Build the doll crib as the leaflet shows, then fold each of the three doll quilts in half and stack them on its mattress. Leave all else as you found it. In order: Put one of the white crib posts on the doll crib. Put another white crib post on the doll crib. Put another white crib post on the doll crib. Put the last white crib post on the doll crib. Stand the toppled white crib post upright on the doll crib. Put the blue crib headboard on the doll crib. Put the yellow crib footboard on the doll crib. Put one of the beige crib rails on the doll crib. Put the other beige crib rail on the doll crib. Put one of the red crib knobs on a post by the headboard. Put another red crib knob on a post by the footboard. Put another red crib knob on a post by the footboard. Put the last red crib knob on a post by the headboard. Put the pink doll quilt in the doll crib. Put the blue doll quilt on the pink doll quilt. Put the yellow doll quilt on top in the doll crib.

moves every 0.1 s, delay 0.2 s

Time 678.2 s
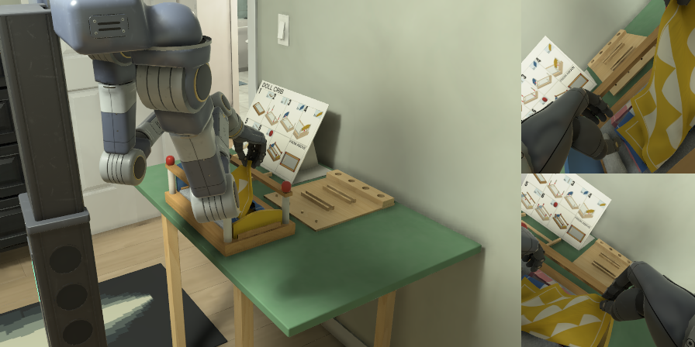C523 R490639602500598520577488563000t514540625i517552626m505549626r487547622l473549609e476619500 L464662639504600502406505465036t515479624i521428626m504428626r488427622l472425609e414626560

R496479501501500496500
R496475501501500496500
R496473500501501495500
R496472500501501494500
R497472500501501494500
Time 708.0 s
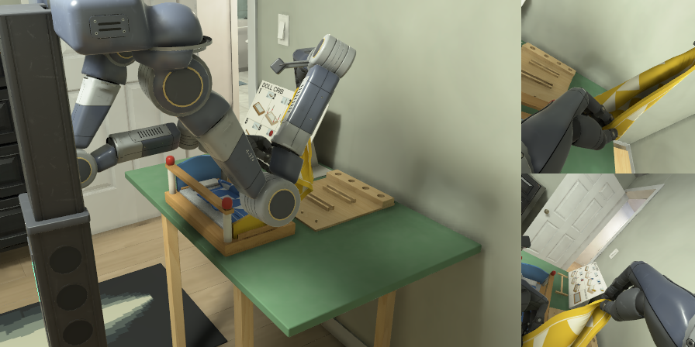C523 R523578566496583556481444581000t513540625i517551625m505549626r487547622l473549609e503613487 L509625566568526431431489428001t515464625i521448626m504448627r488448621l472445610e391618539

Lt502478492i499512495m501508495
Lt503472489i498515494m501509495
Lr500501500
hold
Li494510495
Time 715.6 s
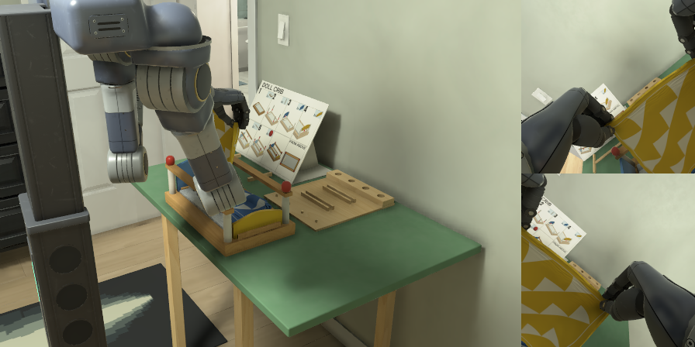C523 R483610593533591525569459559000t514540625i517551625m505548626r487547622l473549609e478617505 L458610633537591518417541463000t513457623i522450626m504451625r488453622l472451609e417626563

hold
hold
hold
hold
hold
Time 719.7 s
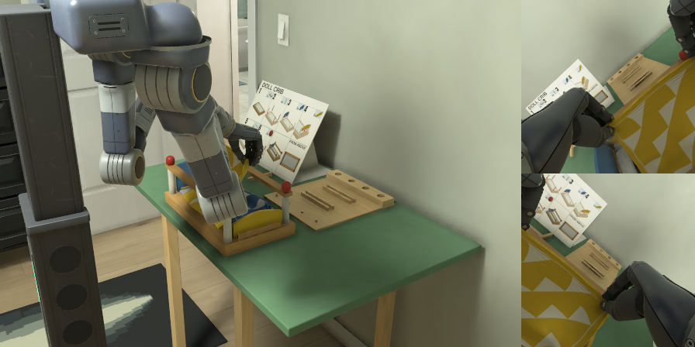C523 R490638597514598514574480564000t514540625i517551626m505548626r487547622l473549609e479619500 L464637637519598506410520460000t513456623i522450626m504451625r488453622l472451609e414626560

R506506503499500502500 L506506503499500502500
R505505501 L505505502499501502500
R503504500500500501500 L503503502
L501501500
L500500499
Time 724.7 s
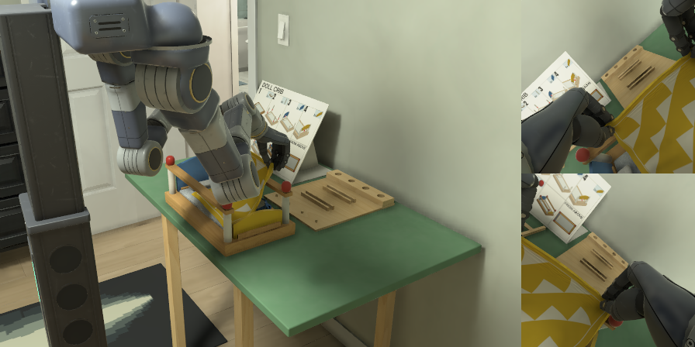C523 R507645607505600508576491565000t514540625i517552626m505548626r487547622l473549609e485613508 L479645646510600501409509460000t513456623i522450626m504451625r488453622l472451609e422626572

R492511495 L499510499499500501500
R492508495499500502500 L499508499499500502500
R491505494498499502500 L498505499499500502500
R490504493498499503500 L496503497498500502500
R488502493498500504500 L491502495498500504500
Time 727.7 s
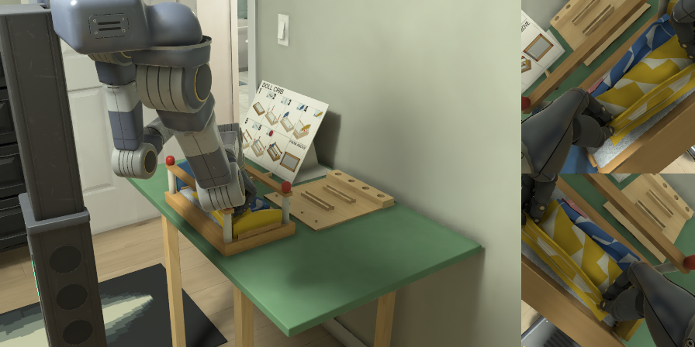C523 R477673593464591481568539562000t514541625i517552626m505549626r487547622l473549609e478616506 L454673635472593477413465465000t513456623i522449626m504451626r488453622l472451609e420626569

R499502498
hold
L499499499
hold
hold
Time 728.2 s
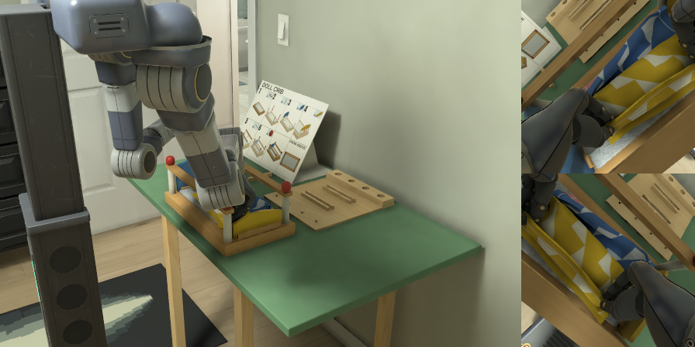C523 R476676592462591480567541562000t514541625i517552626m505549626r487547622l473549609e478616506 L454675634471593477413464466000t513456623i522449626m504451626r488453622l472451609e419626569

R500497499501500499500 L500497499500500499500
R501495499502500498500 L500494499501500498500
R501492499502500497500 L500492500502500497500
R501489500503500496500 L501490500503500496500
R503487500503500495500 L502487500503499495500
R504486500503500494500 L502486500503499495500
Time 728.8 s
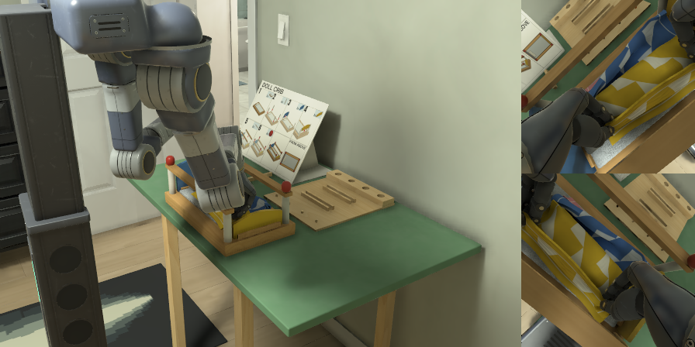C523 R476674593465592483568538563000t514541625i517552626m505549626r487547622l473549609e478616505 L454674635473594478412467465000t513456623i522449626m504451626r488453622l472451609e419626568

R504485501504500494500 L503485500504500495500
R505485502504501494500 L503485501504500495500
R506485502504501494500 L504486501503500495500
R506486503504500495500 L504487501502500495500
R507487503503499495500 L505488502502499496500
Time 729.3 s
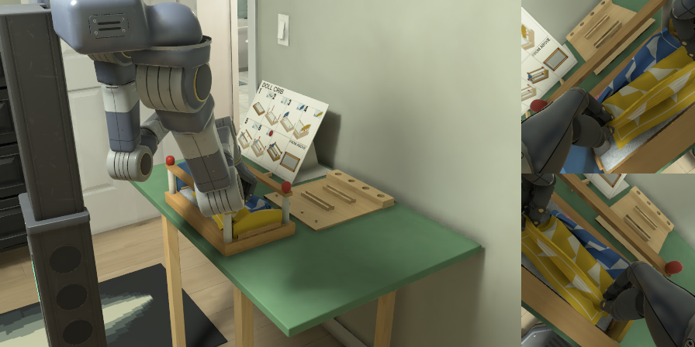C523 R479666594475596489572526564000t514541625i517552626m505549626r487547622l473549609e478617503 L456666636483597485410478462000t513456623i522449626m504451626r488453622l472451609e417626565

R509486504503499495500 L506489502503499496500
R510486505503500496500 L507489502503499496500
R510487505503500496500 L507489502502499497500
R511488505503499496500 L508489503502499497500
R511489505503499496500 L508490503502499497500
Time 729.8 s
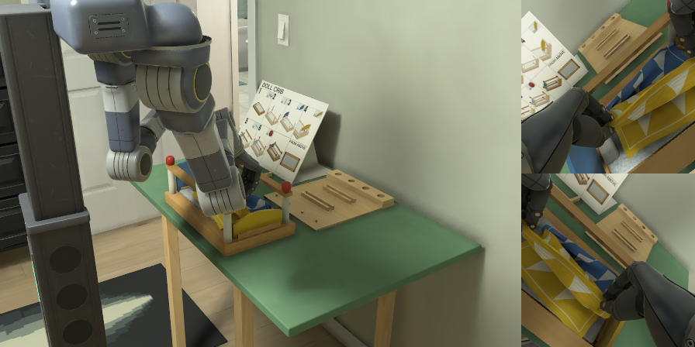C523 R484659597484599495574515566000t514540625i517552626m505549626r487547622l473549609e479617504 L459660637491599489409487460000t513456623i522449626m504451626r488453622l472451609e417626565

R512489505503499496500e508497503 L508491502502499497500
R513489506503499496500 L508491502502499497500
R512490506502499497500 L508491503502499497500
R512491506502499497500 L508492503502499497500
R512491506502499497500 L508493503502499497500
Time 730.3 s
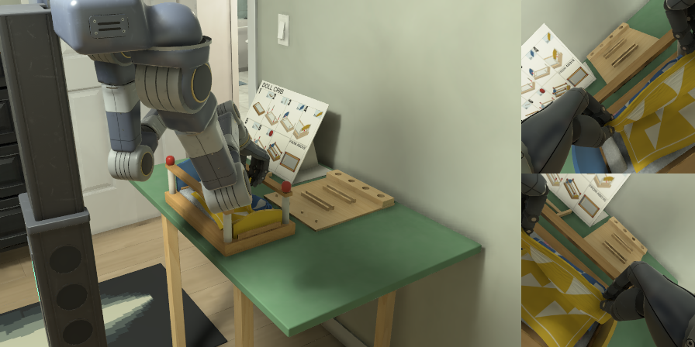C523 R491653601492600500573506568000t514540625i517552626m505548626r487547622l473549609e482616505 L464655640497600492409494458000t513456623i522449626m504451626r488453622l472451609e418626566

R512491506502499497500 L508493502502499497500
R512492506502498497500 L507493502502499497500
R512492506502498497500 L507493502502499497500
R513492507502499497500 L507493502502499498500
R513493507502499497500 L507494502502499498500
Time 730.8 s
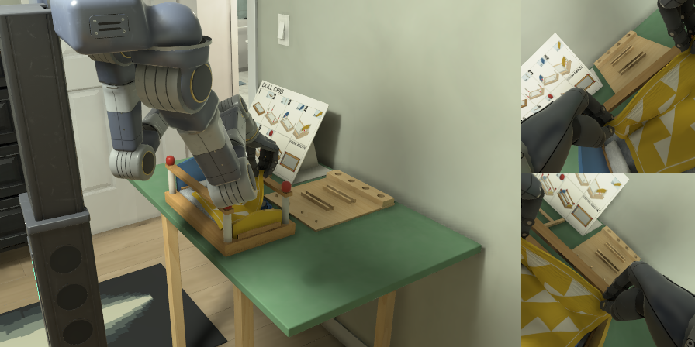C523 R498648605497600503572500570000t514540625i517552626m505548626r487547622l473549609e484614507 L469651642502600496410500456000t513456623i522449626m504451626r488453622l472451609e419626568

R513494506502499498500 L507495502502499498500
R512495506502499498500 L507496501501499498500
R511496505501499498500 L506496501501499498500
R509496504501499498500 L505497501501499498500
R507497503 L503497501
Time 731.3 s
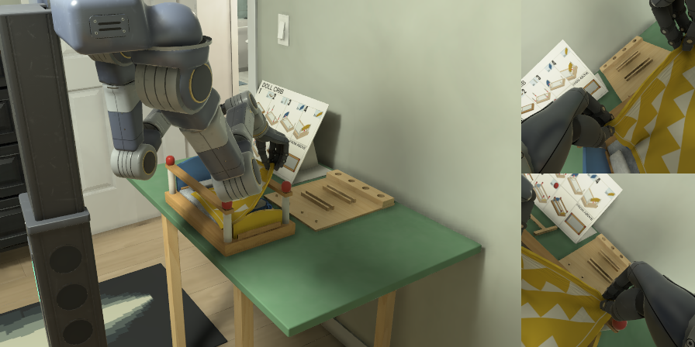C523 R506645609502600506570494571000t514540625i517552626m505548626r487547622l473549609e486612509 L474649644506600499411505455000t513456623i522449626m504451626r488453622l472451609e419626568

R504498502 L502498500
R502498500
hold
hold
hold
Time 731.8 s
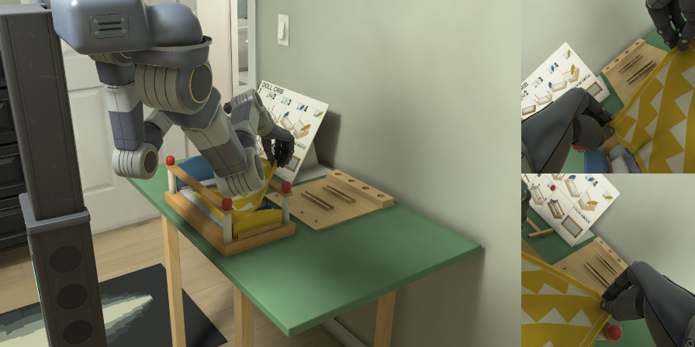C523 R510644612503600507569493572000t514540625i517552626m505548626r487547622l473549609e488610511 L476648645508600500411507454000t513456623i522449626m504451626r488453622l472451609e420626569

R499502498 L500500499
R498505498 L500501500
R497507497500501501500 L501502500500501500500
R496509495499501502500 L501503501
R495510494499501502500 L501504501500501501500
R494511494499502502500 L501505500500501501500
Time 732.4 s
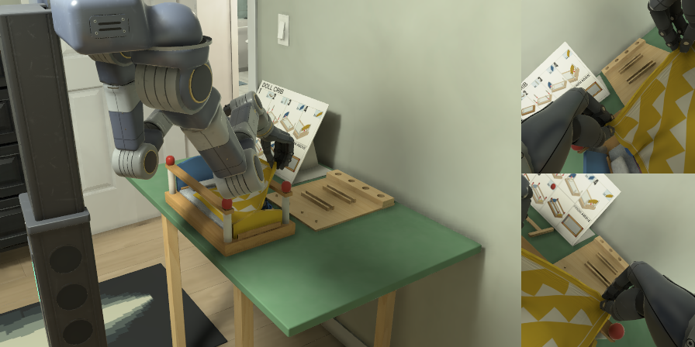C523 R509646611503600507570493571000t514540625i517552626m505548626r487547622l473549609e487611510 L476649645508600499411507455000t513456623i522449626m504451626r488453622l472451609e420626569

R493509494499502501500 L500504499500502501500
R492508493499502501500 L499503499499502501500
R490506493500502501500 L499502499499501501500
R490504492500502501500 L497502499499501502500
R489502492499502501500 L494502497
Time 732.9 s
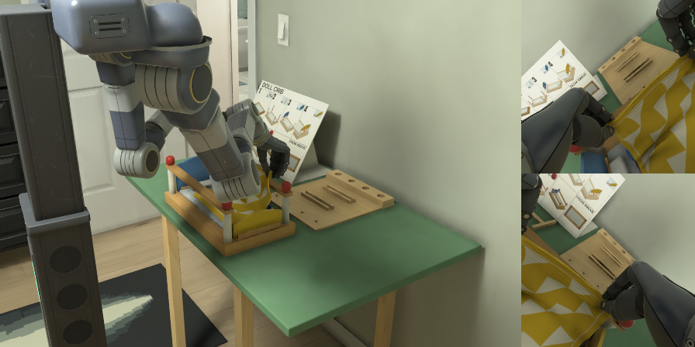C523 R505652608500600505572497569000t514540625i517552626m505548626r487547622l473549609e485612509 L476651645506600498410505457000t513456623i522449626m504451626r488453622l472451609e421626570

R487502492499502501500 L492501495499501501500
R487502491 L491501494499501501500
R487503491500501500500 L491501494
R487503491 L490502493
R488503492 L490502493
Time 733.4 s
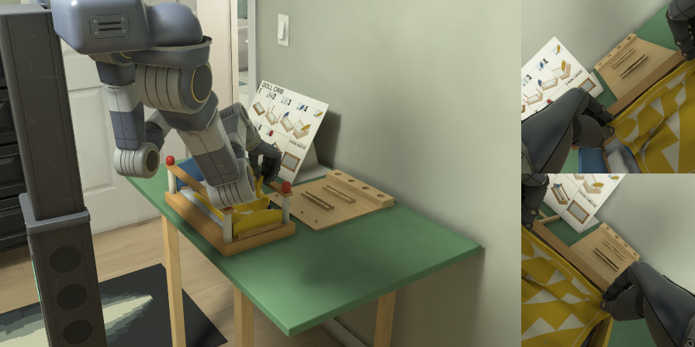C523 R499654605498600504575499567000t514540625i517552626m505548626r487547622l473549609e483615506 L473653644503600496409501459000t513456623i522449626m504451626r488453622l472451609e420626570

R488503492501501499500 L490503493501500499500
R488504491 L489504493
R488504491501500499500 L488504493501500499500
R488504492501500498500 L489504492501500499500
R489505492 L490505493501500498500
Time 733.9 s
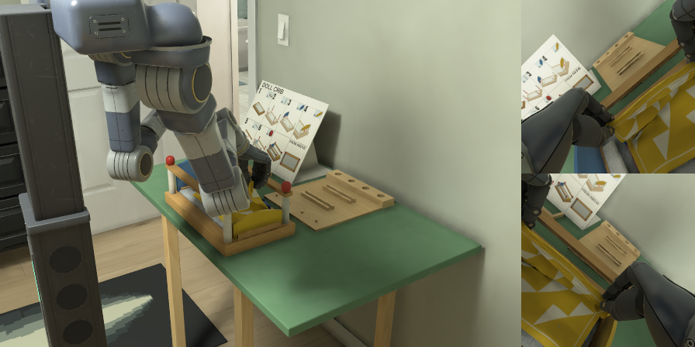C523 R492656601499600505576498565000t514540625i517552626m505548626r487547622l473549609e480618502 L468655641504600497409502459000t513456623i522449626m504451626r488453622l472451609e417626565

R490507492501500499500 L491506493501500498500
R490508493501500498500 L491507493501500499500
R490508493 L491507494501500499500
R491509493501500499500 L491508494501500498500
R491509493501500498500 L491509493
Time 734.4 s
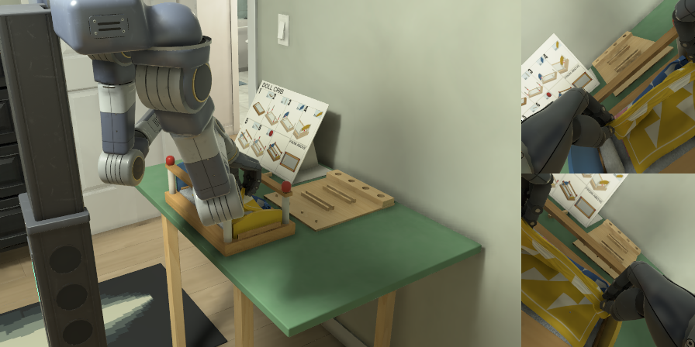C523 R486660597502600506576494565000t514540625i517552626m505548626r487547622l473549609e477620498 L462658638506600499409505459000t513456623i522449626m504451626r488453622l472451609e413626559

R492509494 L493508494501499499500
R493508494501500499500 L494507495501500499500
R495506496 L495505496501500499500
R497504497 L497504497
hold
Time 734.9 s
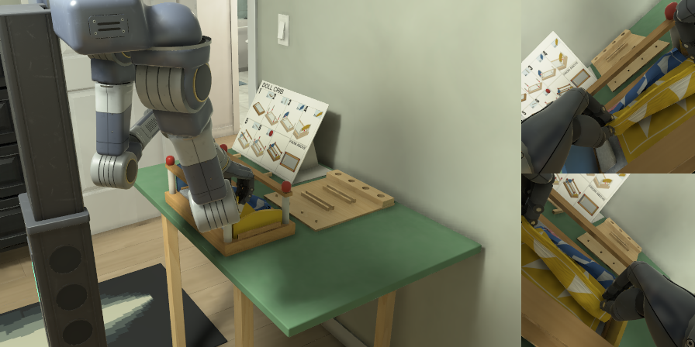C523 R482665594505600508575491565000t514540625i517552626m505548626r487547622l473549609e475622495 L458663635509600500409508459000t513456623i522449626m504451626r488453622l472451609e411626553

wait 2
L499499499
hold
R501498499 L500497500
R502496500 L502496500
R504493501 L504494501
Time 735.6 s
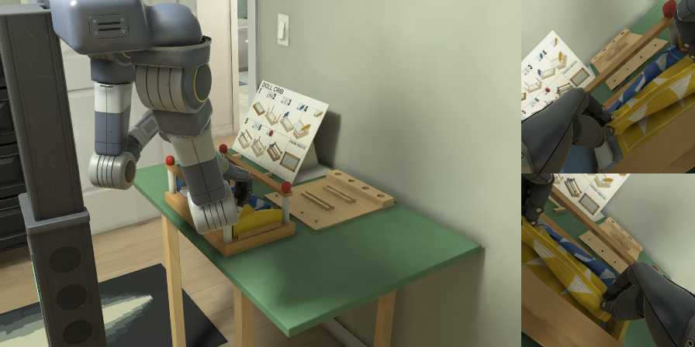C523 R481666594505600508575491565000t514540625i517552626m505548626r487547622l473549609e475622494 L457664635509600501410509458000t513456623i522449626m504451626r488453622l472451609e410625552

R506491502 L505493502499500500500
R507489504499500501500 L506492503499500501500
R508489504 L507491504
R509489504 L508490504500501501500
R509489505500500501500 L508490504
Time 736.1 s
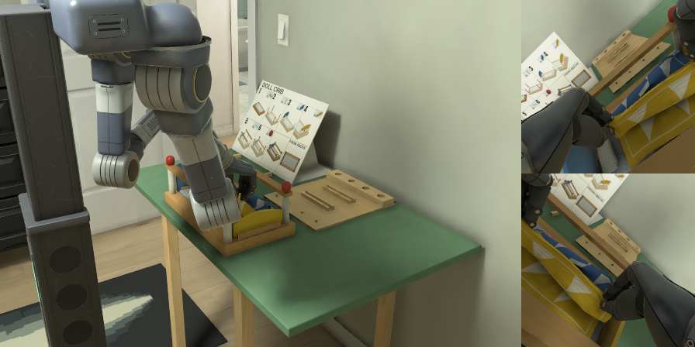C523 R484662596504600507576493565000t514540625i517552626m505548626r487547622l473549609e476621496 L460661636509600500410508458000t513456623i522449626m504451626r488453622l472451609e411626555

R509489505 L509490505499500501500
R509490504 L509491505
R509490505499500501500 L510491505
R510490506 L510490505
R511490506 L510490506500500501500
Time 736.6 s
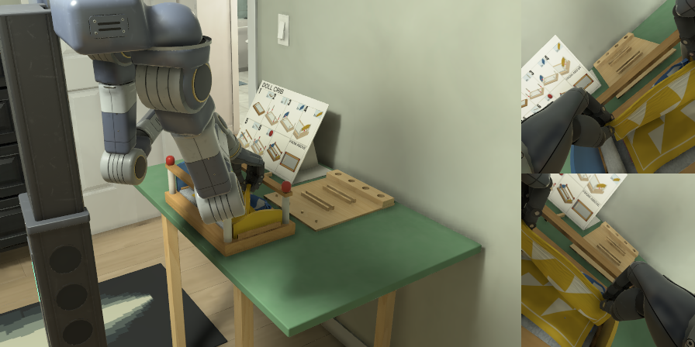C523 R489656599502600507576494565000t514540625i517552626m505548626r487547622l473549609e478619499 L465656639507600499409506459000t513456623i522449626m504451626r488453622l472451609e415626561

R511491505 L511490506
R511492506 L511492506
R511494506500500501500 L511494506
R511498506 L511497506499500501500
R511501506500500501500 L511500506
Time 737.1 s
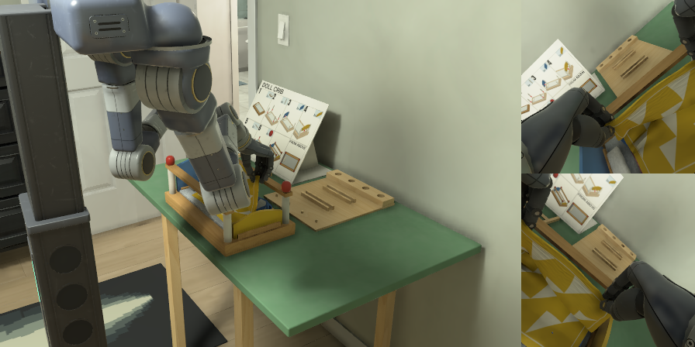C523 R496652603501600506576495565000t514540625i517552626m505548626r487547622l473549609e481617504 L472652643506600499409505459000t513456623i522449626m504451626r488453622l472451609e419626567

R509505505499500501500 L510504505500500501500
R506507503499500501500 L506508503500500501500
R499509498 L499509499499500501500
R493509494500500501500 L493509495
R489510492 L489509492500500501500
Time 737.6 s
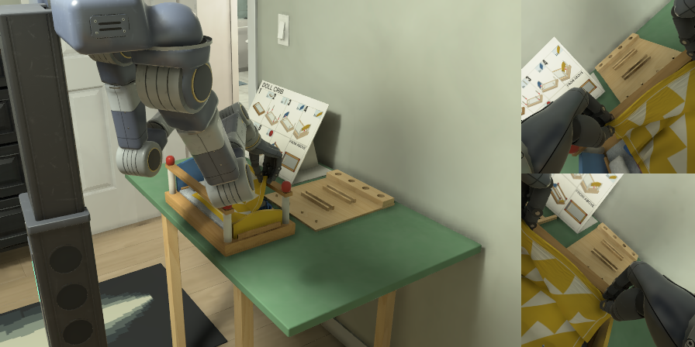C523 R501654606499600504576498565000t514540625i517552626m505548626r487547622l473549609e483614507 L476654646503600497409502459000t513456623i522449626m504451626r488453622l472451609e422626572

R489510492 L488509492
R490509493 L490509493
R491509493 L491510493500500499500
R491509493 L490509493
R490510492501500499500 L490509493501500499500
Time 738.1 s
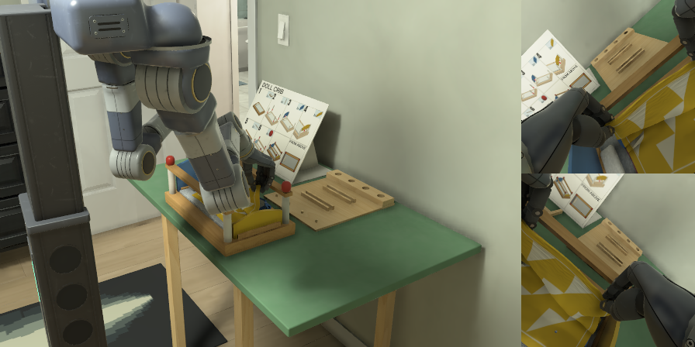C523 R495660602498600504576499565000t514540625i517552626m505548626r487547622l473549609e480616504 L471660643502600496409501459000t513456623i522449626m504451626r488453622l472451609e419626568

R490509492 L490509492
R490509493 L490508492
R490509493500500499500 L490509493500500499500
R490509492 L490509494
R490509492501500499500 L490509493501500499500
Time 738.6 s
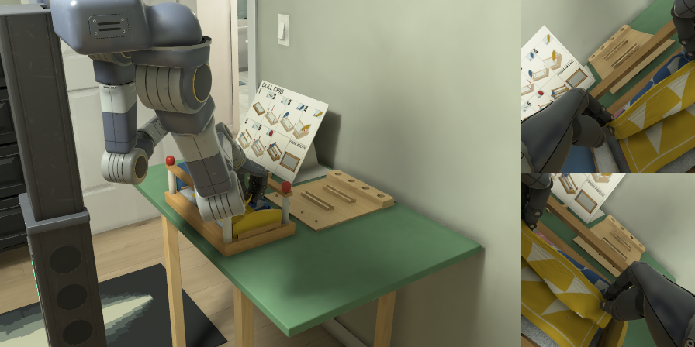C523 R490665599499600505576497565000t514540625i517552626m505548626r487547622l473549609e478619500 L466665640504600497409502459000t513456623i522449626m504451626r488453622l472451609e415626562

R490509493 L490508492
R491508493501500499500 L491507493501500499500
R493506494 L492506494501500499500
R494504495500500499500 L494504495
R495502496500500499500 L496502497501500499500
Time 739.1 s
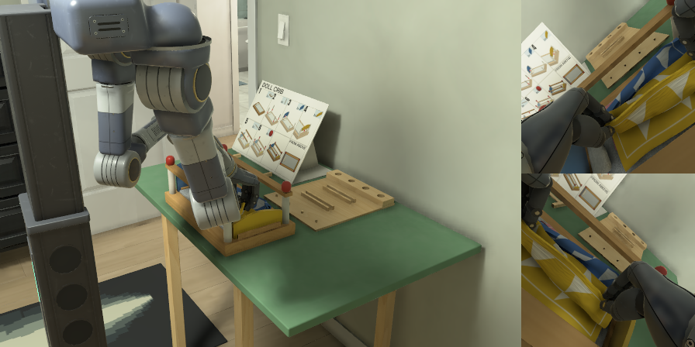C523 R485670596501600506576495565000t514540625i517552626m505548626r487547622l473549609e476621497 L461670636506600499409505459000t513456623i522449626m504451626r488453622l472451609e412626556

R498501498 L497501498
R499500499
L500499499
hold
hold
hold
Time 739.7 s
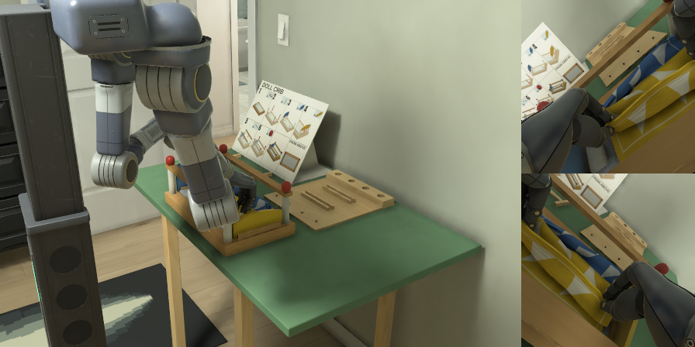C523 R483672595502600506575495565000t514540625i517552626m505548626r487547622l473549609e475621496 L459671636507600499409506459000t513456623i522449626m504451626r488453622l472451609e411626554

R500497499 L500497499
R501495499 L500494499
R502492500501500499500 L501492500
R503490501 L502490500500500499500
R504488501 L502487500
R505486502501501499500 L502486501501500499500
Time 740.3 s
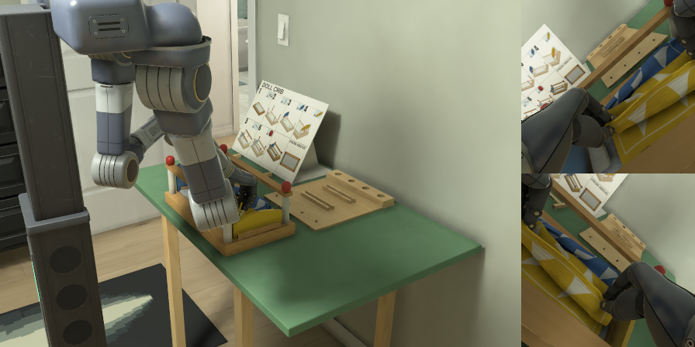C523 R484669595503600507575493565000t514540625i517552626m505548626r487547622l473549609e475621496 L460669636507600499409506459000t513456623i522449626m504451626r488453622l472451609e411626554

R505486502501500498500 L503486502501500498500
R505487502501500498500 L504487502501500498500
R505487502501500498500 L504487502501499498500
R505487503501500498500 L505487501501500498500
R506487503502500498500e506497504 L505486502502500498500
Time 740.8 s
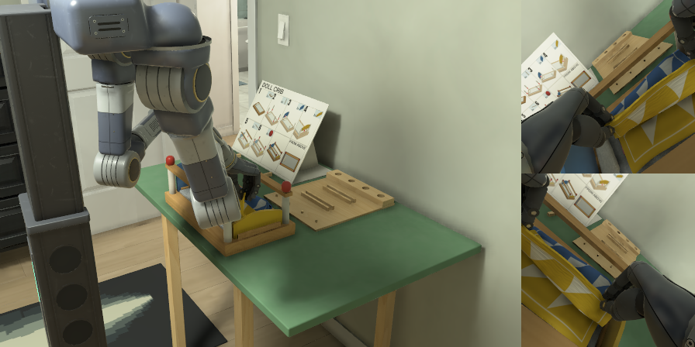C523 R487662597505600508575491565000t514540625i517552626m505548626r487547622l473549609e476621497 L462662637510600501409509459000t513456623i522449626m504451626r488453622l472451609e412626556

R506487503502500498500 L505486503502500498500
R507487503502500498500 L506487503502500497500
R507486503502500497500 L507486503502500497500
R507486504502501496500 L508487504502500497500
R507488504502501496500 L508489505502500497500
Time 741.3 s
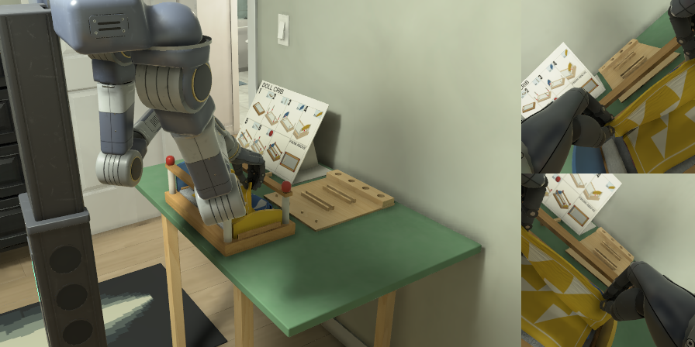C523 R491655600509599511575486565000t514540625i517552626m505548626r487547622l473549609e478619499 L465655639514599504410515459000t513456623i522449626m504451626r488453622l472451609e413626558

R508492504502500497500 L508491505502500497500
R509495505502500497500 L509494505502499496500
R511499506503500496500 L511498506502499496500
R512502506503500496500 L512502506502500496500
R510504505502500497500 L510504505502500497500
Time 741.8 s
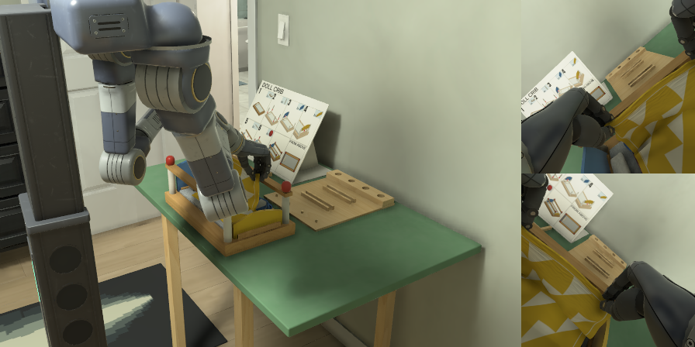C523 R496650603516598515574478563000t514540625i517552626m505548626r487547622l473549609e479618501 L471650643520598508411522459000t513456623i522450626m504451626r488453622l472451609e414626560

R507505503502500498500 L506505503502500498500
R503508501501500498500 L502508501502500498500
R500511499501500498500 L499511499
R499512498 L498512498501500499500
R499512498 L499511498
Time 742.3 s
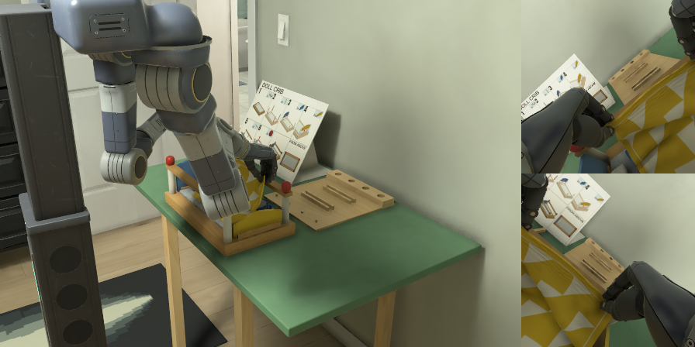C523 R500654606521596518573473563000t514540625i517552626m505548626r487547622l473549609e480618501 L475654645525596511412527460000t513456623i522450626m504451626r488453622l472451609e415626561

R499509498 L499509499
R499506498 L500506499
R499503499 L500503499
R500501499
hold
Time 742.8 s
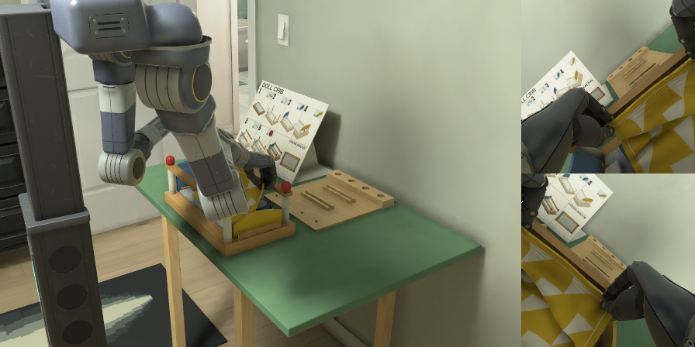C523 R500660605521596518573472563000t514540625i517552626m505548626r487547622l473549609e480618500 L475659645525596511413528460000t513456623i522450626m504451626r488453622l472451609e414626560

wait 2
R499497499 L499497499
R500494499 L500495499
R500492499500500501500 L500492500499500501500
R501491499 L501490500
R502489500499500501500 L502488500500500501500
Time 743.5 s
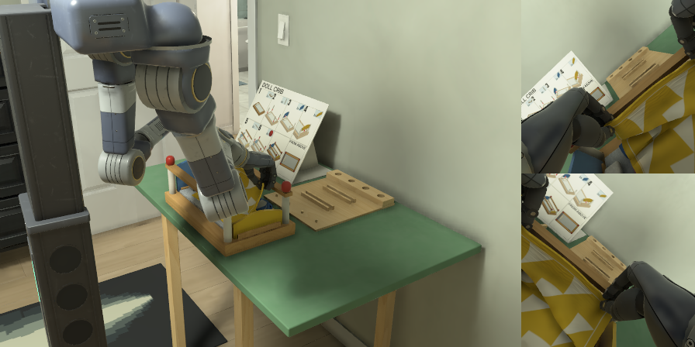C523 R500659605521596518573472563000t514540625i517552626m505548626r487547622l473549609e480618500 L475659645525596511413528460000t513456623i522450626m504451626r488453622l472451609e414626560

R502488501499500502500 L502487500499500502500
R503488501499500502500 L502488501
R504488501499500502500 L503488501499500501500
R504488501499500502500 L503488501499500502500
R504489502498500502500 L503489501499500502500
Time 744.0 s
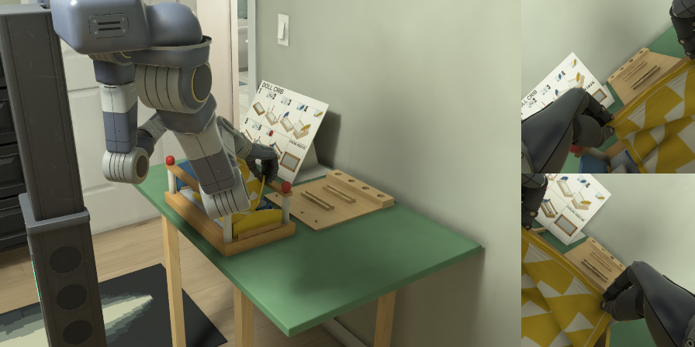C523 R501653606518597517574476563000t514540625i517552626m505548626r487547622l473549609e481617502 L476653646523597509412524459000t513456623i522450626m504451626r488453622l472451609e416626563

R506490503498500502500 L504490501499500502500
R507490503499500502500 L505490502498500502500
R507492503499500502500 L504491502499500502500
R505495503 L503494501499500502500
R502501500 L501499500
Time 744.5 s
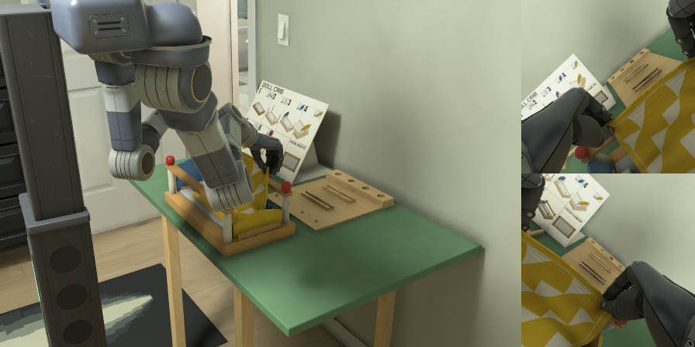C523 R504648608514598514575481564000t514540625i517552626m505548626r487547622l473549609e483615506 L478647647519598506411520459000t513456623i522449626m504451626r488453622l472451609e419626567

R500507498500500500500 L500503499
R498511497 L499506498
R497513497 L499507498
R497513497 L499507499
R496511496 L499507499
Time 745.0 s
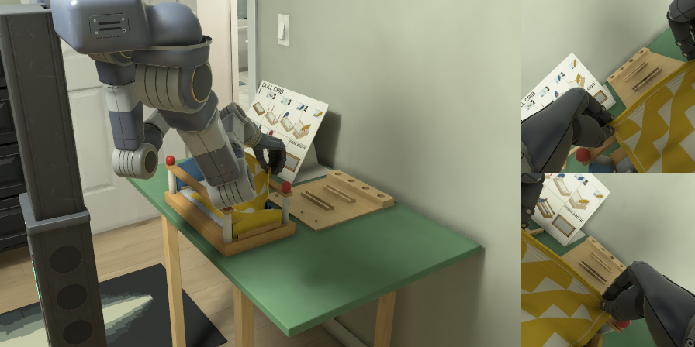C523 R505649609513598513575482564000t514540625i517552626m505548626r487547622l473549609e483614506 L479648648517598505411518458000t513456623i522449626m504451626r488453622l472451609e420626569

R494508495501500499500 L496506497501500498500
R492506494502500498500 L493506495502500497500
R490505492502500497500 L490506493502500498500
R489505492502500497500 L490505493502500498500
R490506492501500497500 L491506494502500497500
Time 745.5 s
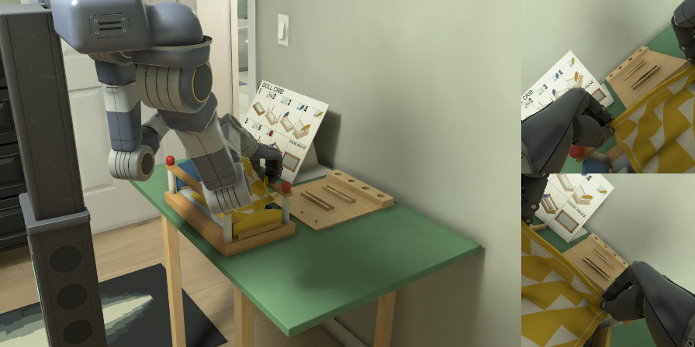C523 R503655607514598514575480564000t514540625i517552626m505548626r487547622l473549609e481616504 L477652647519598507411520459000t513456623i522449626m504451626r488453622l472451609e418626566

R492506494501500498500 L492507494
R492508494501500499500 L493507494501500499500
R493507494501500498500 L493507495501500498500
R493506494 L493507495
R494505495 L494505496
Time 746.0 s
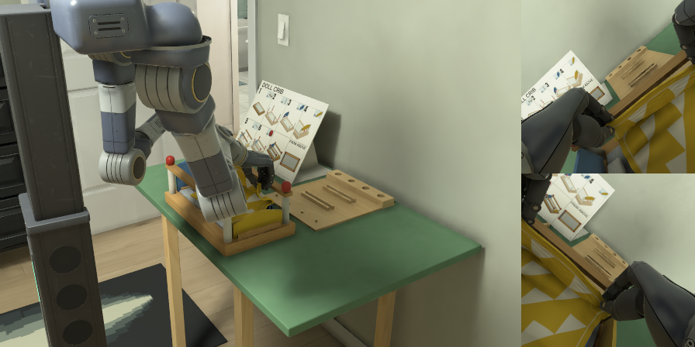C523 R498659604518597517574475563000t514540625i517552626m505548626r487547622l473549609e479619500 L473656644522597510412524459000t513456623i522450626m504451626r488453622l472451609e414626560

R496504496 L496503497
R498503497 L497503497501500499500
R499502498
R499500498 L499500499500500500500
hold
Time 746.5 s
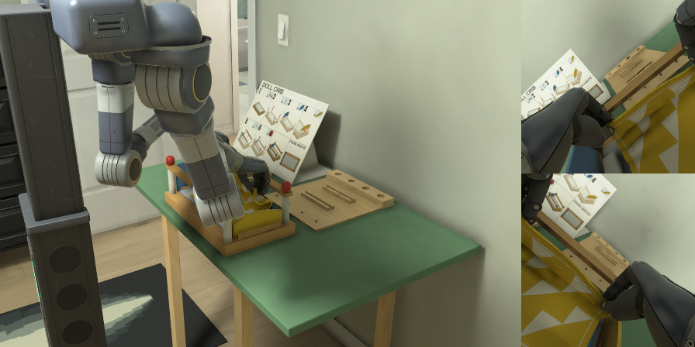C523 R495662602519597517573474563000t514540625i517552626m505548626r487547622l473549609e478620498 L470659643524596510412526460000t513456623i522450626m504451626r488453622l472451609e412626557

hold
hold
R499500498 L499500498
R498501498 L497501497
R496502497 L496502497
R495503496 L495503497
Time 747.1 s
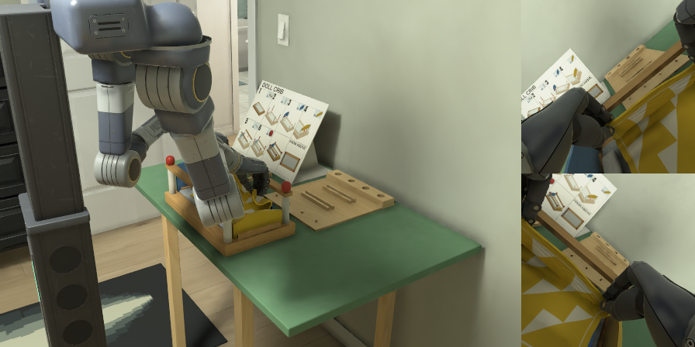C523 R495662602519597517573474563000t514540625i517552626m505548626r487547622l473549609e477620498 L470660642524597510412526460000t513456623i522450626m504451626r488453622l472451609e412626556

R494504496 L494505496
R494504496 L493506496500500501500
R494504496 L493506496
R494504496 L493505496
R494504495500500501500 L493505495499500500500
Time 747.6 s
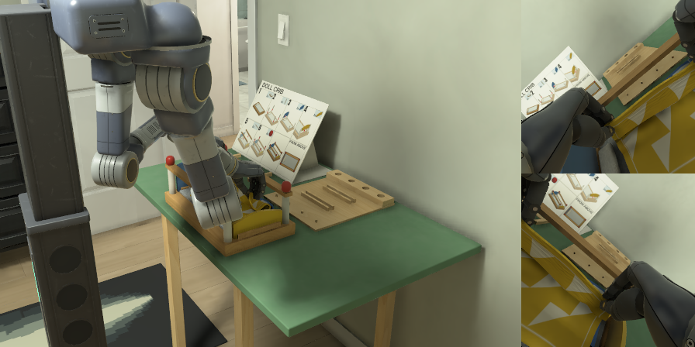C523 R492665601519597517573474563000t514540625i517552626m505548626r487547622l473549609e477620497 L467663641523597510412525460000t513456623i522450626m504451626r488453622l472451609e411626554

R493504495 L493505495
R493504495 L493505496500500501500
R494504495499500501500 L494505496500500501500
R494504496 L494505495499500501500
R494503496499500501500 L493504495499500501500
